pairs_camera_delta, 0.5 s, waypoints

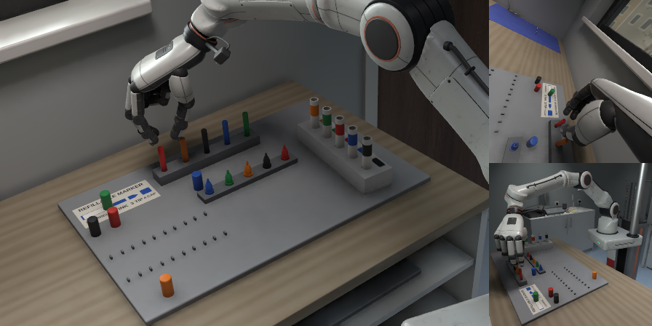R -156 -61 1413, 2 82 57, -100 5 -3, 21, tips 21 45 177, 34 88 178, 9 88 178, -14 57 94, -31 55 85. Base. Camera 858, -9 -82 -56

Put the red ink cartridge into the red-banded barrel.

position x=-13 y=+5 z=+6 rotation rx=+0.1 ry=-0.2 rz=+0.6 grip=+1 thumb thumb_x=+0 thumb_y=+0 thumb_z=+0 index index_x=+0 index_y=+1 index_z=+0 middle middle_x=+0 middle_y=+0 middle_z=+0 ring ring_x=+0 ring_y=+0 ring_z=-1 little little_x=+0 little_y=+0 little_z=+0 | base forward=+0 left=+0 turn_left=+0.0
